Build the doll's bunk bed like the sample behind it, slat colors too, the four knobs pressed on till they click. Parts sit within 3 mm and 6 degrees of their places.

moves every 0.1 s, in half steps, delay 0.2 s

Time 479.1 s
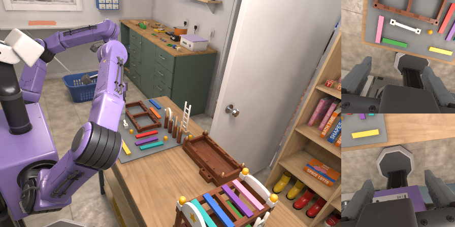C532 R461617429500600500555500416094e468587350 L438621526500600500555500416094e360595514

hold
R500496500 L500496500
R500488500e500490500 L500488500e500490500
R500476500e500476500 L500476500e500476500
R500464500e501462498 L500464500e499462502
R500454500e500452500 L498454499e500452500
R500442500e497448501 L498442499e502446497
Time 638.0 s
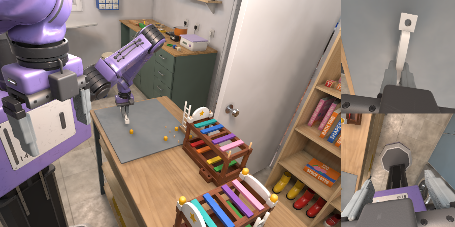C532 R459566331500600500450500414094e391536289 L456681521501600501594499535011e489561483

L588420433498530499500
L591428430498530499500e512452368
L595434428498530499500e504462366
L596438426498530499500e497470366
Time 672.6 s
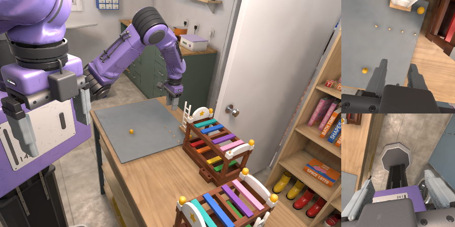C532 R459566331500600500450500414094e391536289 L515648496500600500551500414040e490539437

L392568507e490498566
L392570507e485500582
L394570508e477506595
L395572506500500500500e475514603
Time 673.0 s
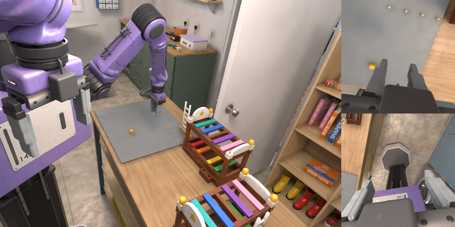C532 R459566331500600500449500414094e391536289 L496660498500600499551499414040e488538446

L398572505e477526603
L398576505e480538602
L405574505e483548597
L426564503e493550577
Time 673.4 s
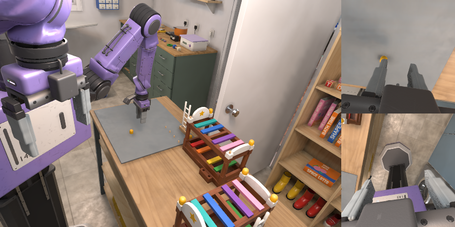C532 R459566331500600500450500414094e391536289 L478674499501600499551499414040e484541464

L451548501e504544549
L477528500e508528523
hold
hold
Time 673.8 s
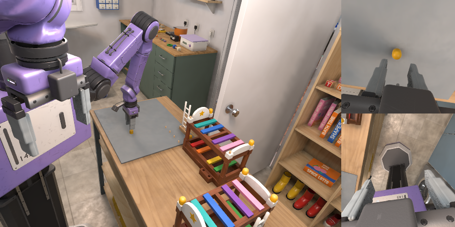C532 R459566331500600500449500414094e391536289 L465685499500600499551499414040e482549479

hold
hold
L508510507e512512500
L513522510e524526502
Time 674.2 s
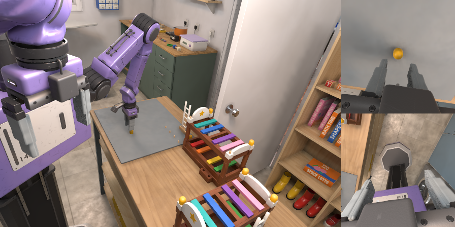C532 R459566331500600500449500414094e391536289 L465685499500600499551499414040e483551480

L515536511e531542506
L512544507e531548511
L507546504e529550510
L503538502e525544508
